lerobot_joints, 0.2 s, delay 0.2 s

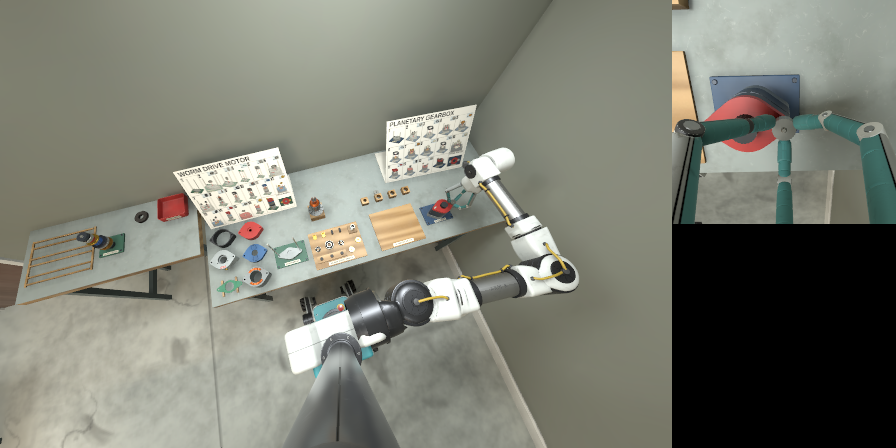R joints 94 103 -91 106 89 -90 126, 342 -676 101, 0 0 -100, -56 -83 0, 20, tips 0 -17 198, 13 9 199, -14 9 198. Torso joints 310. Base. Camera 84 -30 1010, 34 -11 -93, -33 -94 -1
{"j1.pos": 94.3, "j2.pos": 103.5, "j3.pos": -90.7, "j4.pos": 105.6, "j5.pos": 89.3, "j6.pos": -89.6, "j7.pos": 126.2, "grip.pos": 11, "thumb_x.pos": 0.0, "thumb_y.pos": -16.5, "thumb_z.pos": 198.3, "index_x.pos": 13.4, "index_y.pos": 9.2, "index_z.pos": 198.6, "middle_x.pos": -13.7, "middle_y.pos": 8.6, "middle_z.pos": 198.4, "t1.pos": 310.3, "forward.pos": 0.0, "left.pos": 0.0, "turn_left.pos": 0.0}

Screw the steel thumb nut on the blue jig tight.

{"j1.pos": 94.0, "j2.pos": 103.4, "j3.pos": -90.7, "j4.pos": 105.5, "j5.pos": 89.3, "j6.pos": -89.4, "j7.pos": 130.6, "grip.pos": 3, "thumb_x.pos": 0.0, "thumb_y.pos": -2.8, "thumb_z.pos": 193.9, "index_x.pos": -5.3, "index_y.pos": -1.2, "index_z.pos": 191.7, "middle_x.pos": 4.9, "middle_y.pos": -4.8, "middle_z.pos": 190.3, "t1.pos": 310.2, "forward.pos": 0.1, "left.pos": 0.0, "turn_left.pos": 0.0}
